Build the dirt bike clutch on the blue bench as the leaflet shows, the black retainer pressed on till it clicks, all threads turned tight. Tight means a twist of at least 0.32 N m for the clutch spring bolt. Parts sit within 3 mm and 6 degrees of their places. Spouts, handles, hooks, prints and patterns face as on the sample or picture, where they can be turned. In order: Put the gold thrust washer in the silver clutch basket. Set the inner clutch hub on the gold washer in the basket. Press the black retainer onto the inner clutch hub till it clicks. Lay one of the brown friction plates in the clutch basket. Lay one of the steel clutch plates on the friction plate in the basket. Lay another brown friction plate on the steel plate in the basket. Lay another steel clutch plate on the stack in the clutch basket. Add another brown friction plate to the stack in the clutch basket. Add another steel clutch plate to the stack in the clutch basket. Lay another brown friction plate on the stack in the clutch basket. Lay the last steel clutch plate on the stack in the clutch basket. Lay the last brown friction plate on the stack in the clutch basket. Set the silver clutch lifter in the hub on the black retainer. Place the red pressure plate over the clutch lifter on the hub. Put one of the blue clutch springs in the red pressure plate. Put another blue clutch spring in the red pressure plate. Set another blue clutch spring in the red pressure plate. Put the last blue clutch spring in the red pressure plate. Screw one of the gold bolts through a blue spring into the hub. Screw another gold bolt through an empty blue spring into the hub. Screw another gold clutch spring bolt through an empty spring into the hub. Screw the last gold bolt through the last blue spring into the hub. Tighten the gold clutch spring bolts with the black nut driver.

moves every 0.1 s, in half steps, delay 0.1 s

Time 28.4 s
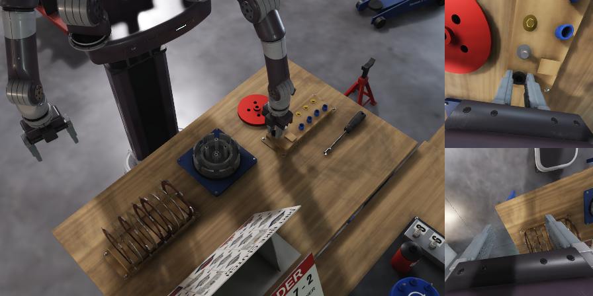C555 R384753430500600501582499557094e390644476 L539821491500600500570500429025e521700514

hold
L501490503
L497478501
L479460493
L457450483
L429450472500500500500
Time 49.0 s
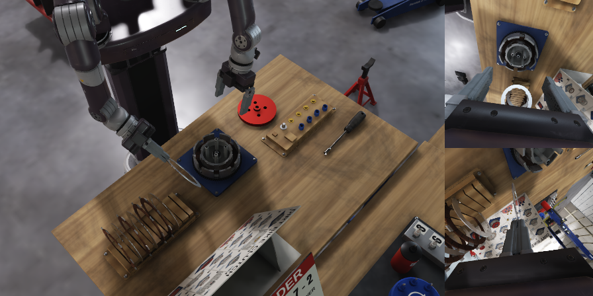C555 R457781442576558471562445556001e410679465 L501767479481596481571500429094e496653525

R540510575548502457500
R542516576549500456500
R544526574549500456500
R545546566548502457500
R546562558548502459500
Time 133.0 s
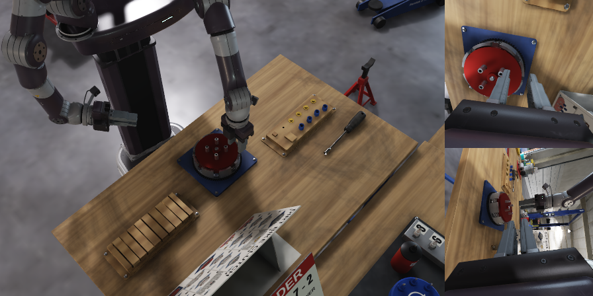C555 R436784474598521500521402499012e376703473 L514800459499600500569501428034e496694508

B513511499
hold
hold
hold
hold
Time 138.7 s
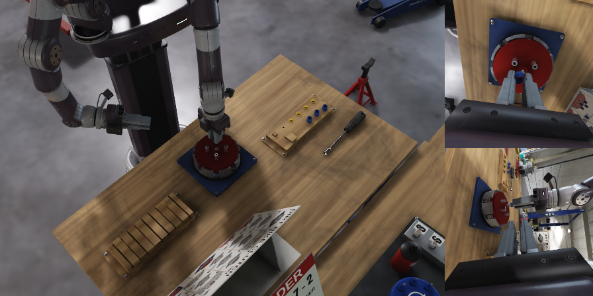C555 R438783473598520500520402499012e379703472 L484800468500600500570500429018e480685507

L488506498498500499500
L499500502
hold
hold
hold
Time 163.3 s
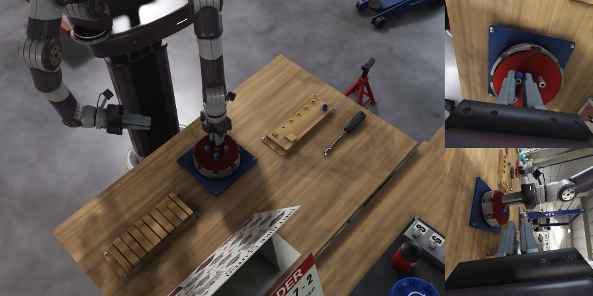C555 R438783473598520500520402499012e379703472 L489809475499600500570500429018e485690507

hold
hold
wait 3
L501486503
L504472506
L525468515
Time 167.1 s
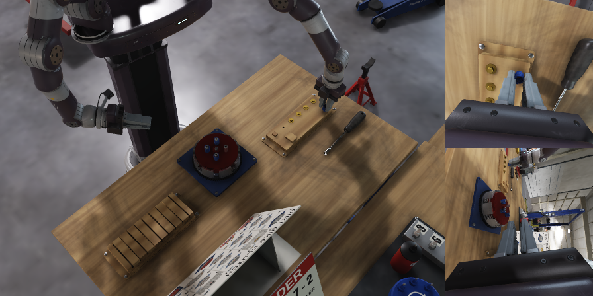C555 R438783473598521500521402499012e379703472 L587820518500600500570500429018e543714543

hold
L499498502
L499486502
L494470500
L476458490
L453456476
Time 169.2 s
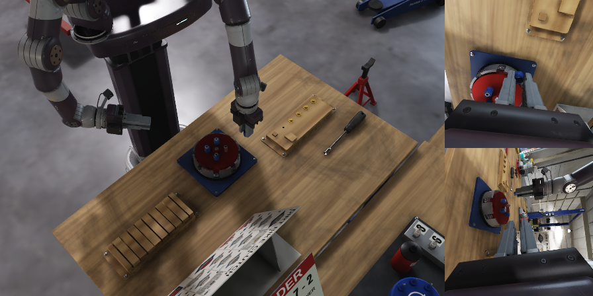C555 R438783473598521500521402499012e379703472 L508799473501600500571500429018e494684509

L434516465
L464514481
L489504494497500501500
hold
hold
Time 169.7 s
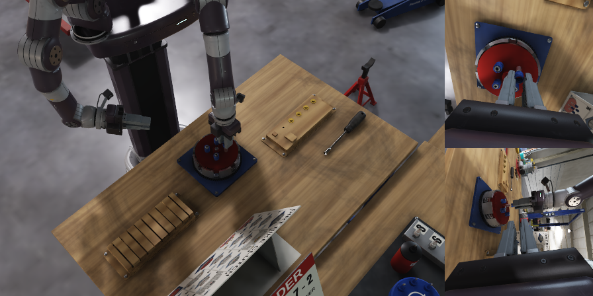C555 R438783473598521500521402499012e379703472 L496801466501600500571499429018e489687507

hold
L499502502
L499504504
L501506504
L501506504
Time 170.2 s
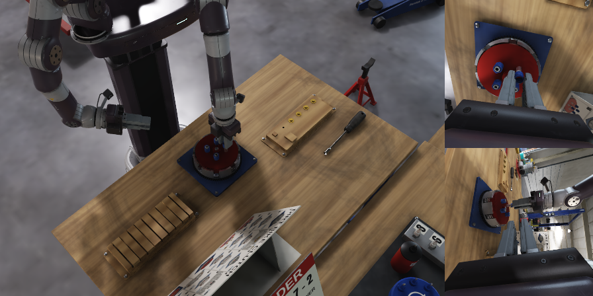C555 R438783473598520500520402499012e379703472 L496802466501600500571499429018e488688507

L501506503
hold
L501500503
hold
L499500504
L499500502
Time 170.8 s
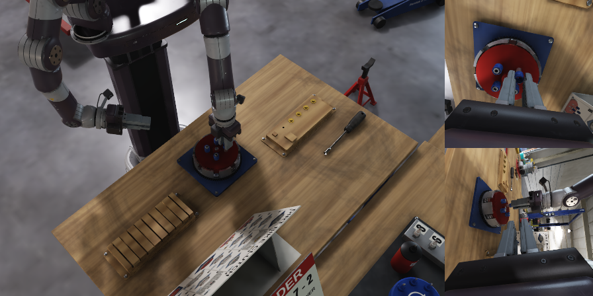C555 R438783473598520500520402499012e379703472 L496803467501600500571499429018e489689506

hold
L501500503
L501504503
L501508503
L501508503
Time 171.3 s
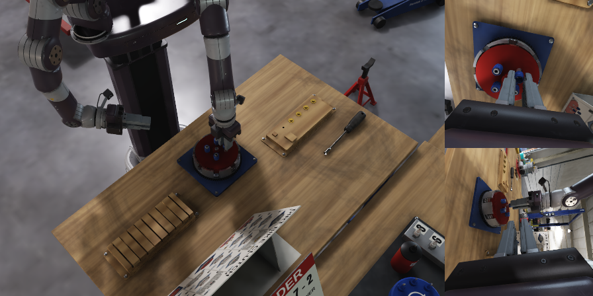C555 R438783473598520500520402499012e379703472 L496805467501600500571500429018e489690506

L501510503
L499510502
L499510502
L501510503
L501510503
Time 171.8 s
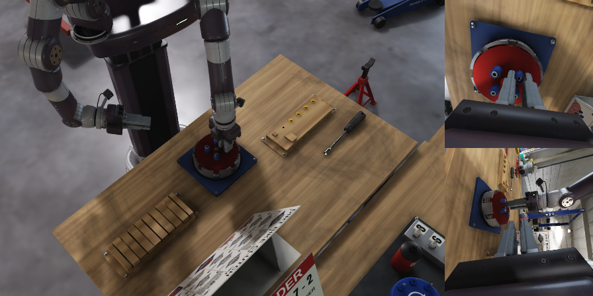C555 R438783473598521500521402499012e379703472 L496808467501600500571499429018e489693506

L499510502
L501498503
L499498502
hold
hold
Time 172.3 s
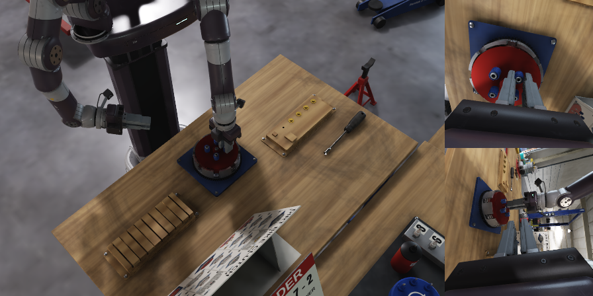C555 R438784473598521500521402499012e379703472 L496808467501600500571500429018e489693506

hold
hold
L501498503500500500510
hold
hold
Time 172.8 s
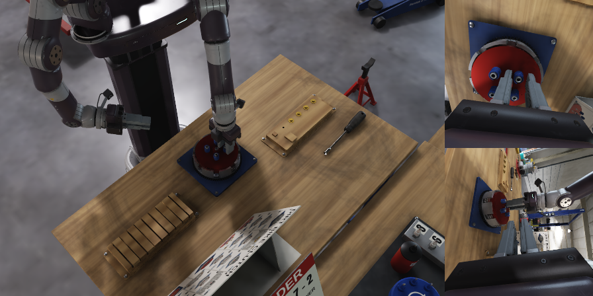C555 R438783473598520500520402499012e379703472 L496808466501600500570500429028e489693506

L499498504
hold
hold
hold
L501486503
L503472503500496500500
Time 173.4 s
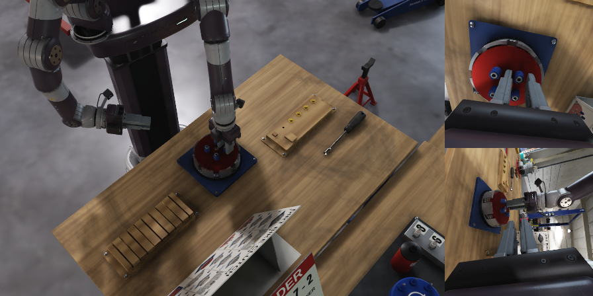C555 R438783473598520500520402499012e379703472 L496807467501600500571500429028e489692506

L515468512500480500500
L528474522500460500500
L543486529500436500500
L551500537500416500503
L554504540500406500500
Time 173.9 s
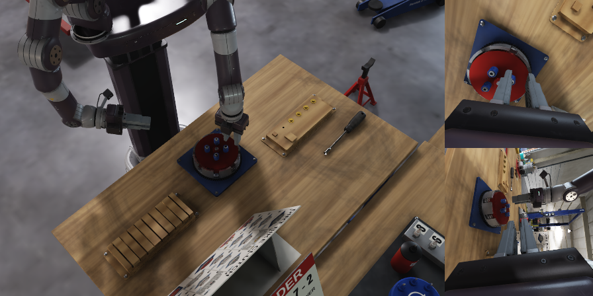C555 R438783473598520500520402499012e379703472 L504803472500600500595500468031e494687509

L557500538500404500500
L555498538500404500500
L554500540501404498500
L555502538501406498500
L557504538501404498500
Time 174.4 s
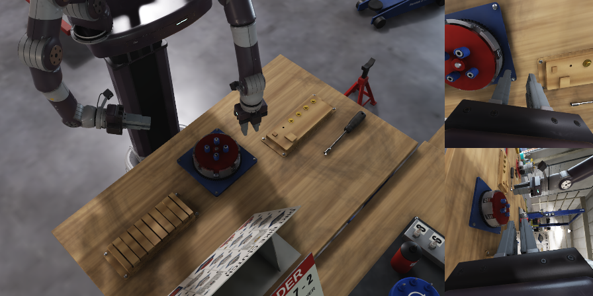C555 R438783473598520500520402499012e379703472 L519803482500600500584500555031e505685514

L556508540501404498500
L554512540500404500500
L555514538498404499500
L553516535499404497503
L553520537501402498500
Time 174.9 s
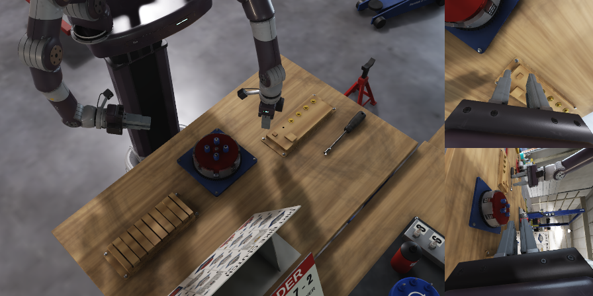C555 R438783473598521500521402499012e379703472 L534807492500600500508500600034e516688520

L551524537501404498500
L550526534501406498500
L550526534501404498500
L549526536501404498500
L548526533501408498500
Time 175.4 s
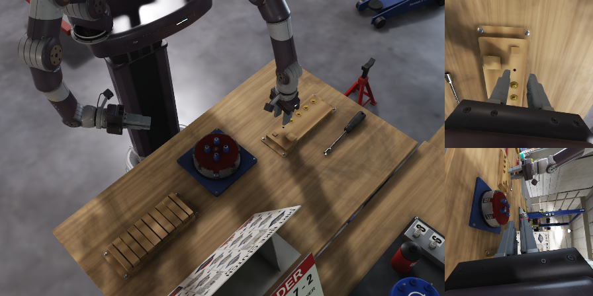C555 R438783473598521500521402499012e379703472 L548814502500600501426499567034e526696526

L541522529499420497500
L532516524499438497500
L518508515500464500500
L505500504500488500500
L500498500
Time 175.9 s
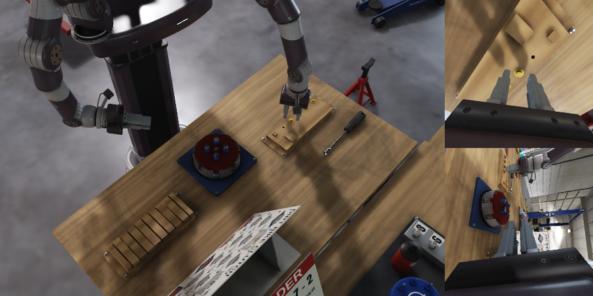C555 R438783473598521500521402499012e379703472 L555818507499600500403499526034e530700530

hold
hold
hold
L499506502500500500490
L497514501500500500488
L497518501
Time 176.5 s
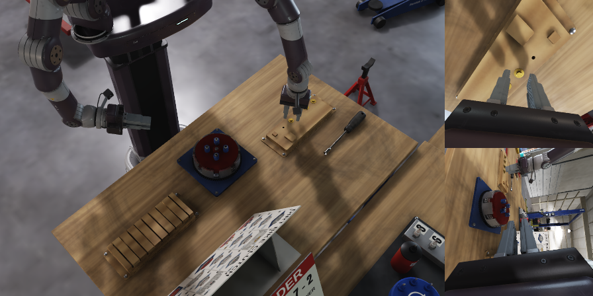C555 R438783473598521500521402499012e379703472 L555820506500600500404499526022e530702529

L499518502499500497495
L500512500
L499506502
hold
hold
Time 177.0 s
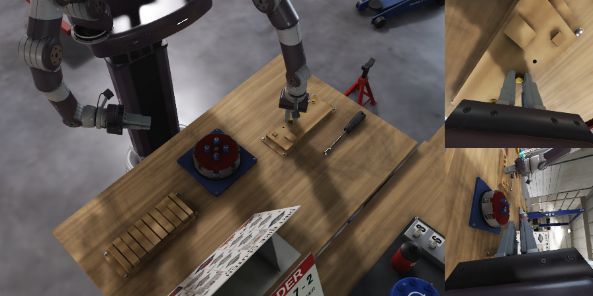C555 R438783473598521500521402499012e379703472 L555823506501600500404501526017e530705529

L499498502500500500483
hold
hold
hold
L499496502
L499484502
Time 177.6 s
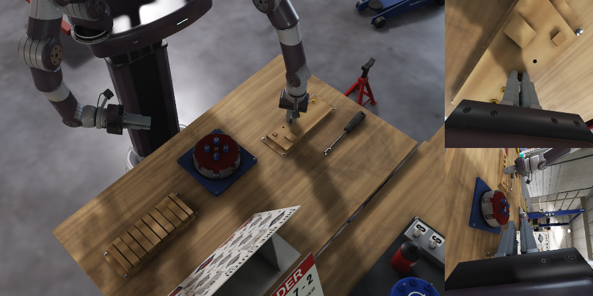C555 R438783473598521500521402499012e379703472 L555823506501600500404501526009e530704529

L496468501
L481454493499502502500
L462450483
L435450469502504501500
L415454458502504501500
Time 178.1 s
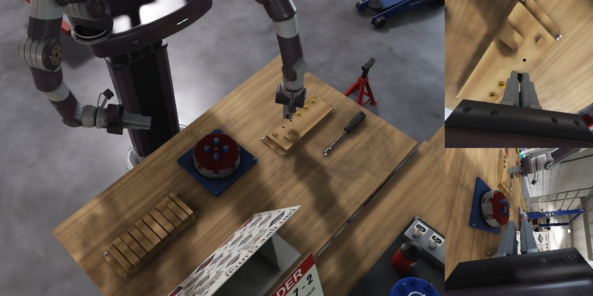C555 R438783473598521500521402499012e379703472 L547812502501600500404501528009e525693526

L406456453500506500500
L404460452499506502500
L402464454499506502500
L402470454499504502500
L401476451499504502500
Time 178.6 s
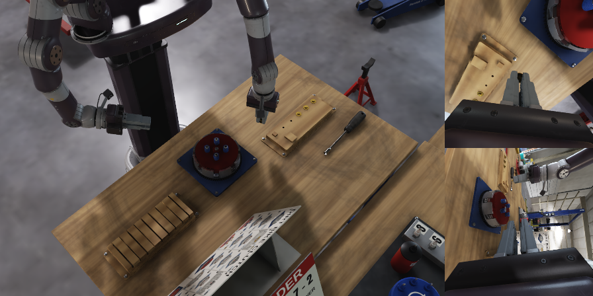C555 R438783473598520500520402499012e379703472 L521802488501600500406501533009e507682517

L399484450499506502500
L399488448499506502500
L399492448499504502500
L399494450499504502500
L401496451499506502500
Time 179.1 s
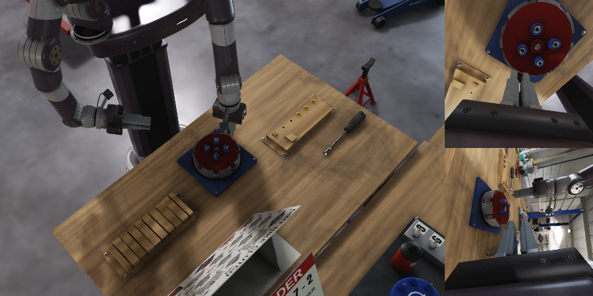C555 R438783473598521500521402499012e379703472 L494799474501600500407501537009e488682510

L417506459
L436516470499502502500
L465512484
L489504494
hold
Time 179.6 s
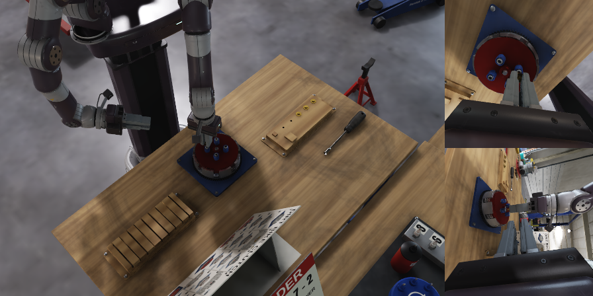C555 R438783473598521500521402499012e379703472 L480801467500600501408500540009e479686506

hold
hold
L499500502
L501504504
L501506504
L501506503
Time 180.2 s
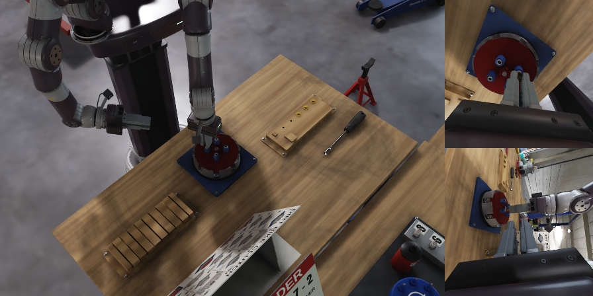C555 R438783473598520500520402499012e379703472 L480802467500600500408500539009e479687506

hold
L501500503
L501500504
hold
hold
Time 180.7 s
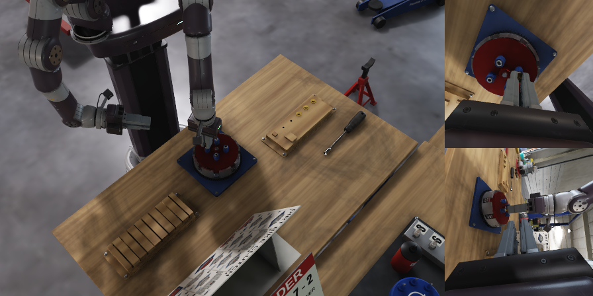C555 R438783473598520500520402499012e379703472 L480803467500600500408500539009e479688506

L499500502
hold
L501500503
L501504503
L501508503
L501510503
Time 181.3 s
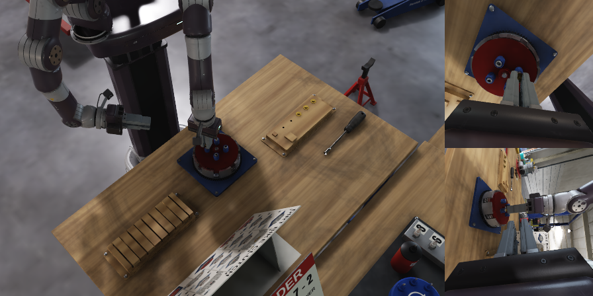C555 R438783473598520500520402499012e379703472 L480804467500600500408500539009e479689506

L501508503
hold
L501498503
hold
hold
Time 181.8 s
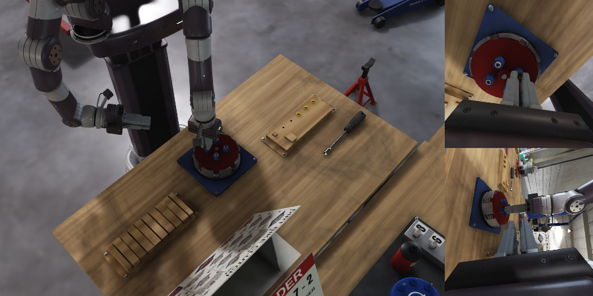C555 R438784473598520500520402499012e379703472 L480805467500600500408500540009e479689506

hold
hold
hold
L501498503498546499500
L501498503498590499500
L501498503500606500500
